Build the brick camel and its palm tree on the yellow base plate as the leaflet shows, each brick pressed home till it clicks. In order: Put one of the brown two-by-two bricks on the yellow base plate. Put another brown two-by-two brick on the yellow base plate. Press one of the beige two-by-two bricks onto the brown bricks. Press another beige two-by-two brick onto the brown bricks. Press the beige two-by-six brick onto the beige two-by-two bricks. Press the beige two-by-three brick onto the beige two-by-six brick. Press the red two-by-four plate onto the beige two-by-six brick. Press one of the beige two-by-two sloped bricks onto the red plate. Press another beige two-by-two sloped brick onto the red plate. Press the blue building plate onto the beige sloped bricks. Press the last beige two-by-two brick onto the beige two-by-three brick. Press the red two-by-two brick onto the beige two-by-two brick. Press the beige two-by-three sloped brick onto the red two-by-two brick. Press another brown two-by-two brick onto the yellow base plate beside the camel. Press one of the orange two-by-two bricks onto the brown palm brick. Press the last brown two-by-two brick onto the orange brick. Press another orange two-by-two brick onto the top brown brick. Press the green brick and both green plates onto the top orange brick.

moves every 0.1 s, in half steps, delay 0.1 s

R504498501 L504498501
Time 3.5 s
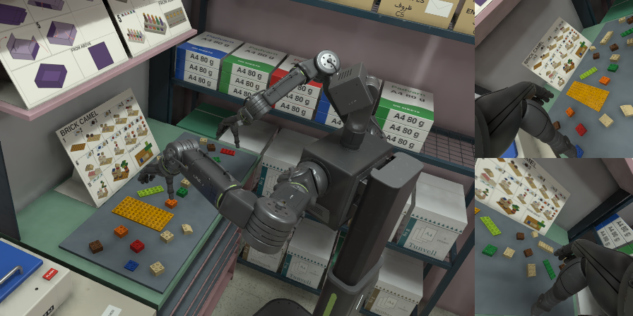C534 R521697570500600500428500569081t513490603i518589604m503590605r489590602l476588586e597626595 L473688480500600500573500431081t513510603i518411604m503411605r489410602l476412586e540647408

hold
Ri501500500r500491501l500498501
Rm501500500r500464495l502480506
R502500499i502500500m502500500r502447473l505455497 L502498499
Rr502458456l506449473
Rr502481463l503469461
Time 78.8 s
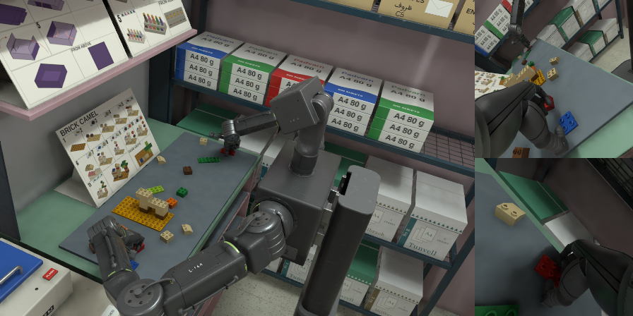C534 R527753633500600500520500598017t514519590i514560591m505537561r492534554l482533549e589675597 L457742461500600500461500408026t513487591i513434591m505464562r491466555l483467550e481685378

R501490497i500496500m500500497l500500498
R501482497t500502500r500500498l500500498
R501476497t500503500m500500497r500500498
R502474499t501504499i501497499l500501499
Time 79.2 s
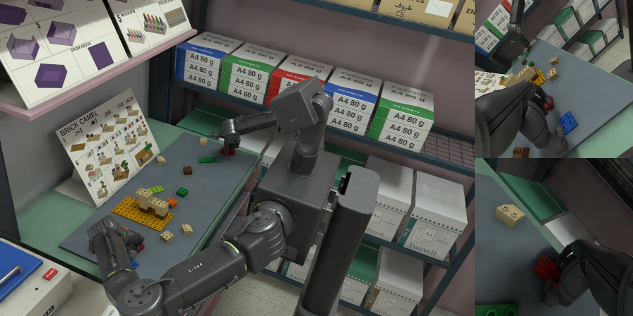C534 R526751633500600500520500598016t514519591i514559591m505537557r492534552l482533546e590674597 L457742461500600500461500408026t513487591i513434591m505464562r491466555l483467550e481685378

R502472499r500501498l500501499
R502472499
R501472497
R501478497
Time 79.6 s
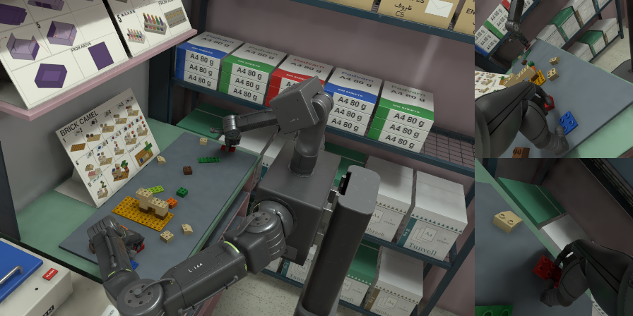C534 R527747633500600500520500598016t514519590i515559591m505537556r492535550l482534545e591674597 L457742461500600500461500408026t513487591i513434591m505464562r491466555l483467550e481685378

hold
hold
hold
hold
R497494486500492500500
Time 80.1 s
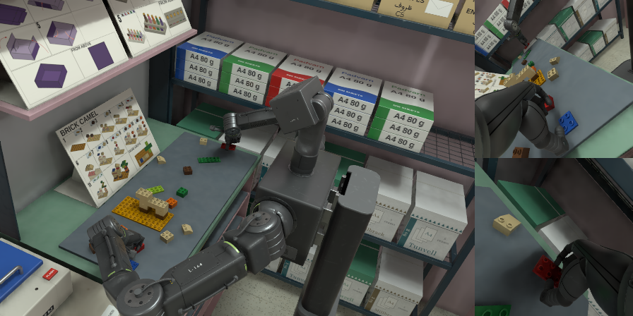C534 R526745633500600500520500598016t514519590i515559591m505537556r492535550l482534545e592673597 L457742461500600500461500408026t513487591i513434591m505464562r491466555l483467550e481685378

R489492472500480500500
R479488455500468500500
R473488444500460500500
R469486437500454500500
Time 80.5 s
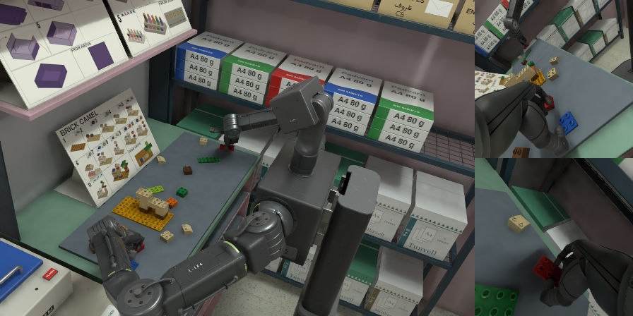C534 R524744628500600500508500600016t514519590i515559591m505537556r492535550l482534545e593673596 L457742461500600500461500408026t513487591i513434591m505464562r491466555l483467550e481685378

R470486434500452500500
R469484433500452500500
R469486433500452500500
R469486433498452501500
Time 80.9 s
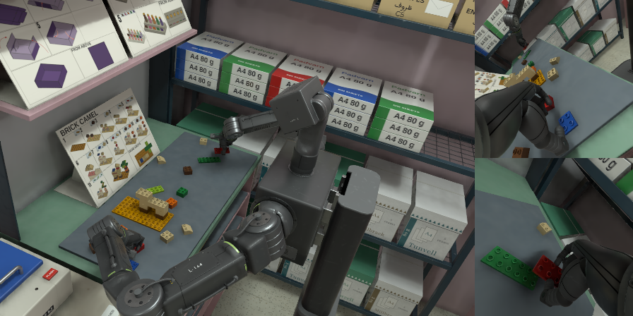C534 R518742616501600501477500597016t514519590i515559591m505537556r492535550l482534545e596673596 L457742461500600500461500408026t513487591i513434591m505464562r491466555l483467550e481685378

R470486434498452501500
R468486435498452501500
R468486435500452500500
R468486435500452500500
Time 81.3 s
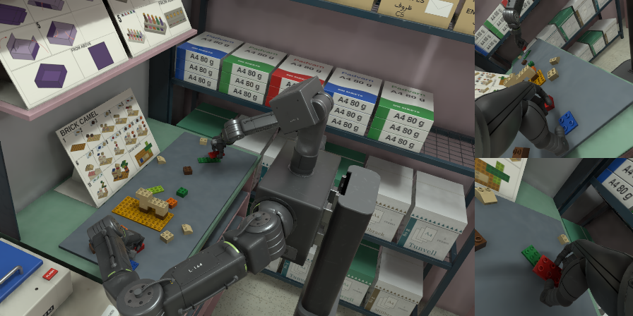C534 R513740606500600500453500589016t514519590i515559591m505537556r492535550l482534545e596673596 L457742461500600500461500408026t513487591i513434591m505464562r491466555l483467550e481685378

R469486433498452501500e490492503
R469486433498452501500
R470486434498452501500
R470488434500452500500
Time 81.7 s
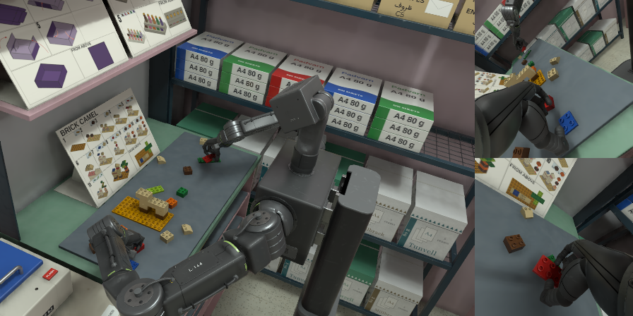C534 R507737593500600500428500569016t514519590i515559591m505537556r492535550l482534545e594672596 L457742461500600500461500408026t513487591i513434591m505464562r491466555l483467550e481685378

R468488435500452500500
R468486435498452501500
R467486434498452501500
R470486434498452501500e471490502 Le498502501
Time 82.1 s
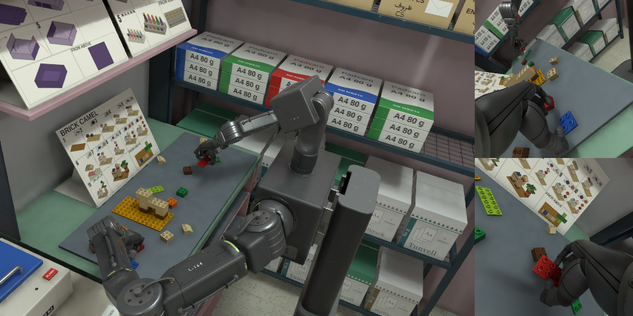C534 R502736584501600500413500549016t514519590i515559591m505537556r492535550l482534545e592672597 L457742461500600500461500408026t513487591i513434591m505464562r491466555l483467550e481685378

R470488434499452503500
R470486434501452502500
R470488434500452500500
R470488434500452500500
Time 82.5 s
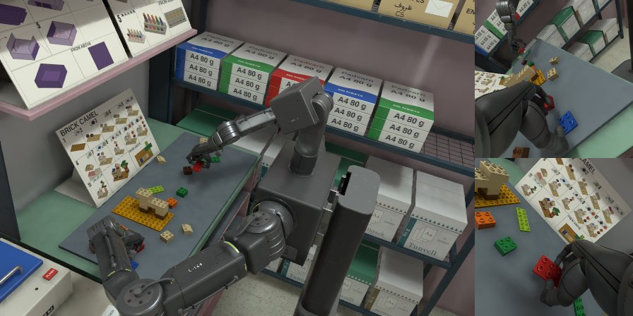C534 R496734573500600501403500523016t514519590i515559591m505537556r492535550l482534545e587670597 L457742461500600500461500408026t513487591i513434591m505464562r491466555l483467550e481685378

R468488435498452501500
R468488435498452501500
R468488435498452501500
R470488434498452501500e444484495
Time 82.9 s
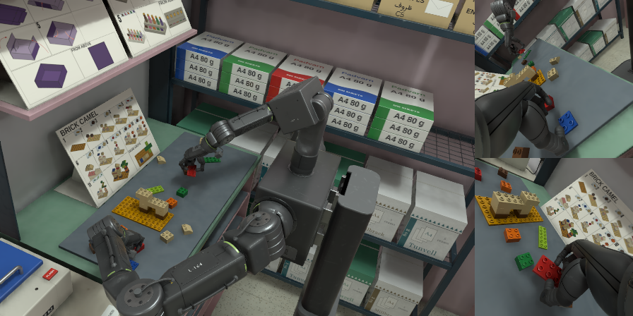C534 R491732562500600501400500495016t514519590i515559591m505537556r492535550l482534545e580669597 L457742461500600500461500408026t513487591i513434591m505464562r491466555l483467550e481685378

R470490434500452500500e441478494
R470490434500452500500
R468490435500452500500
R468490435498452501500
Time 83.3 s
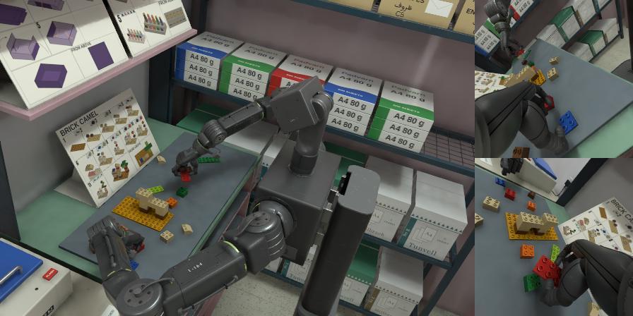C534 R485730551500600501406500467016t514519590i515559591m505537556r492535550l482534545e570666596 L457742461500600500461500408026t513487591i513434591m505464562r491466555l483467550e481685378

R470490434498452501500
R470492434498452501500
R470492434499452503500
R470494434499452503500
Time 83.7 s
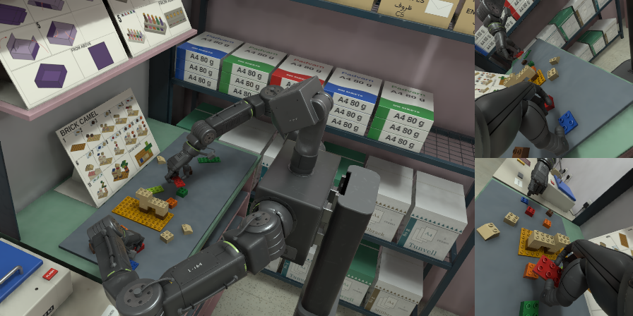C534 R479729540500600500419500441016t514519590i515559591m505537556r492535550l482534545e559664594 L457742461500600500461500408026t513487591i513434591m505464562r491466555l483467550e481685378

R470494434500452500500
R470496434500452500500
R467498434498452501500e429514464
R470504434498452501500
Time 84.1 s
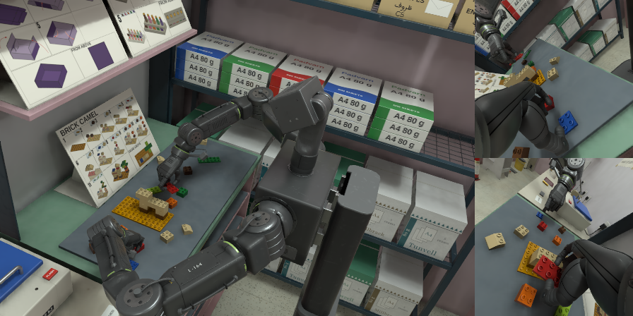C534 R473729527500600500442500419016t514519590i515559591m505537556r492535550l482534545e545666588 L457742461500600500461500408026t513487591i513434591m505464562r491466555l483467550e481685377

R472510438499454503500
R479520455499466503500
R489528472
R497524490500492500500
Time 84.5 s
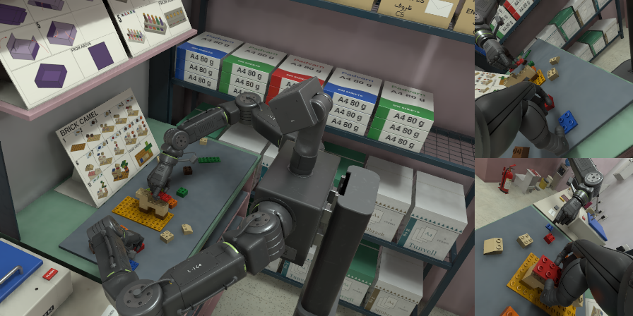C534 R469731519500600500460500409016t514519590i515559591m505537556r492535550l482534545e537669583 L457742461500600500461500408026t513487591i513434591m505464562r491466555l483467550e481685377

hold
hold
hold
hold
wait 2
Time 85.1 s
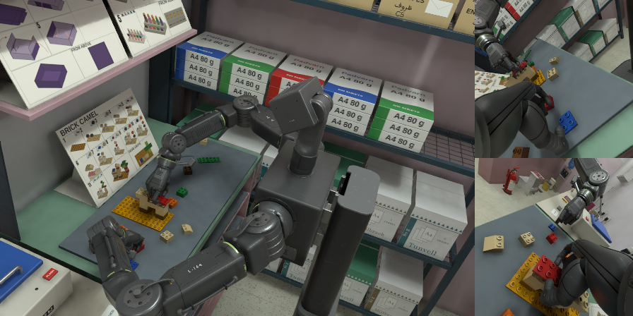C534 R469733518500600500461500408016t514519590i515559591m505537556r492535550l482534545e535672581 L457742461500600500461500408026t513487591i513434591m505464562r491466555l483467550e481685377

hold
R505498502
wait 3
R497504502
R491506505500498500500
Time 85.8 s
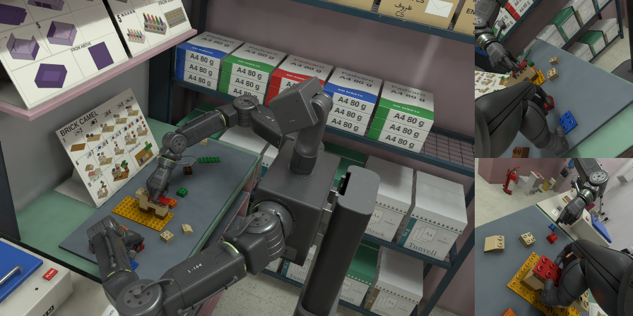C534 R469733519500600500461500408016t514519590i515559591m505537556r492535550l482534545e535672582 L457742461500600500461500408026t513487591i513434591m505464562r491466555l483467550e481685377

R491510505
R495510503
R501510502
R503508501
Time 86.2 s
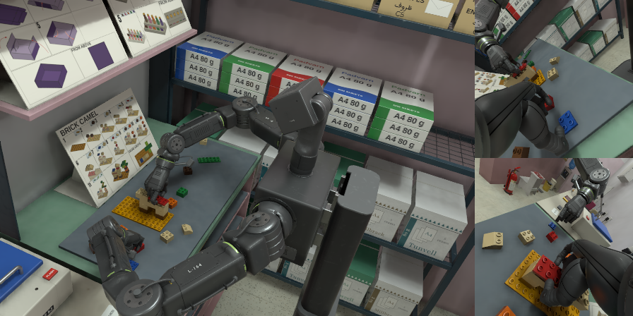C534 R467735519500600500462500407016t514519590i515559591m505537556r492535550l482534545e534673581 L457742461500600500461500408026t513487591i513434591m505464562r491466555l483467550e481685377

R503506501
R503506501
hold
hold
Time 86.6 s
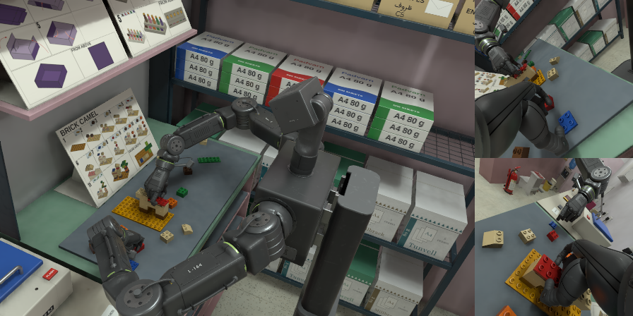C534 R467736519500600500462500407016t514520590i515560591m505537556r492535550l482534545e534674581 L457742461500600500461500408026t513487591i513434591m505464562r491466555l483467550e481685377

hold
Rt501501500i500498499
Rt500500501i500499500
Rt500499500i500501500
Rt500498500i500502500
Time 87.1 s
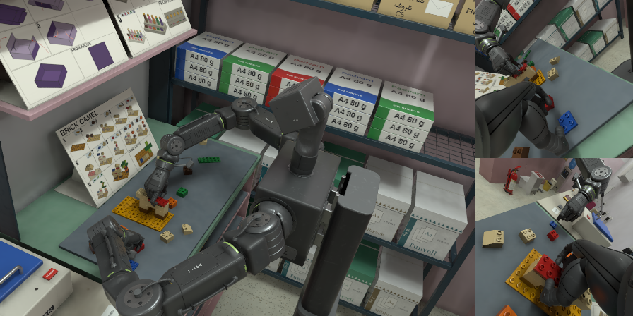C534 R467736519500600500462500407016t515520590i514560591m505537556r492535550l482534545e534674581 L457742461500600500461500408026t513487591i513434591m505464562r491466555l483467550e481685377

Rt500497500i500503500
Rt500496500i500503500
Rt498494500i499506500m500500502r500500502l500500501
Rm500500504r500500503l500500502
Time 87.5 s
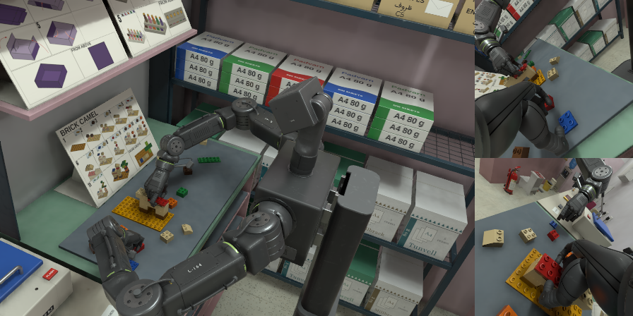C534 R467737519500600500462500407021t515516590i514563591m505537556r492535550l482534545e534674581 L457742461500600500461500408026t513487591i513434591m505464562r491466555l483467550e481685377

Ri499503500m500500505l500500502
Rt500498500r499500502l500500502
Rm500500502
R503498501t500499500m500500501r500500502l500500501
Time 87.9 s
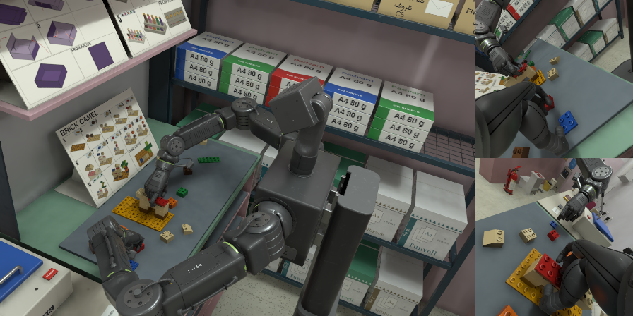C534 R467737519500600500462500407028t513512590i513567591m505536561r491534553l482534548e534674581 L457742461500600500461500408026t513487591i513434591m505464562r491466555l483467550e481685377

R503496501l500500501
hold
R502496499r500499501
Rl501499501
R502492499
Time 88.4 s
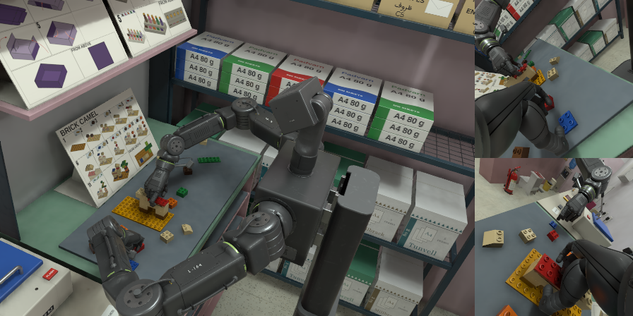C534 R467736519500600500462500407028t513511590i513567591m505536562r492534555l482534549e534674581 L457742461500600500461500408026t513487591i513434591m505464562r491466555l483467550e481685377

R503482501
R507470508
R512462521e514478513
R517464530
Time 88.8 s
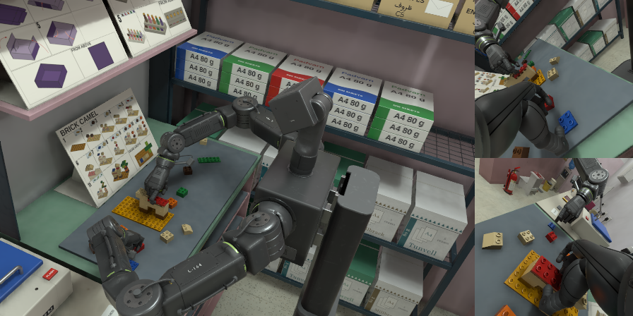C534 R468733520500600500462500407028t513511590i513567591m505536562r492533555l482533550e535673581 L457742461500600500461500408026t513487591i513434591m505464562r491466555l483467550e481685377

R516474532
R512482525
R508492514
hold
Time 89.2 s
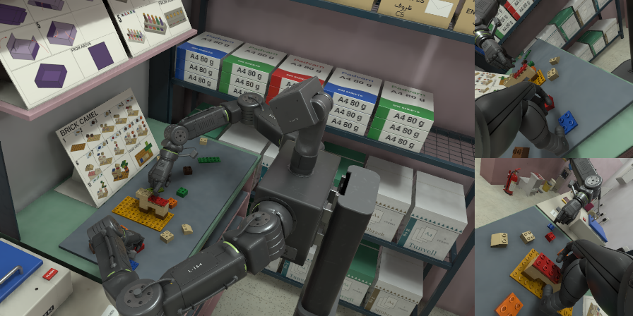C534 R470729525499600500462500407028t513511590i513567591m505536562r492533555l482533550e539670584 L457742461500600500461500408026t513487591i513434591m505464562r491466555l483467550e481685377

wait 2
Rt500499501i500501502m500500501
Rt501496506i500506508m500501510
Rt502490512i502513513m499510528
Rt500483511i504516510m499535539
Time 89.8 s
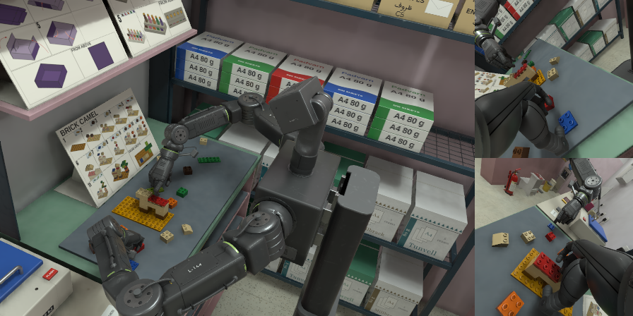C534 R470729525500600500462500407031t513510592i513570595m505536565r492533555l482533550e539670584 L457742461500600500461500408026t513487591i513434591m505464562r491466555l483467550e481685377

Rt500483506i506513504m500547530
Rt499490502m501538515
Rt499496500i503503500m502523502
Rt499499500
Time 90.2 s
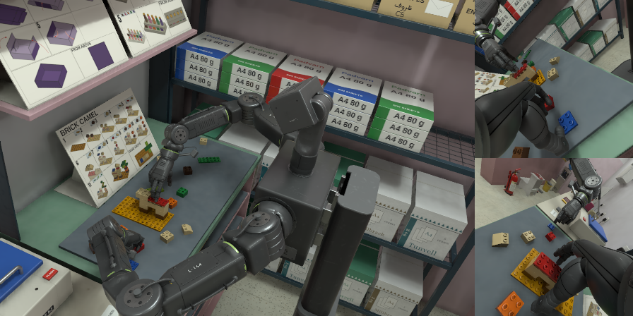C534 R470729525500600500462500407081t514491604i519588604m504580606r492533555l482533550e539670584 L457742461500600500461500408026t513487591i513434591m505464562r491466555l483467550e481685377

hold
hold
R508494509
R512492521
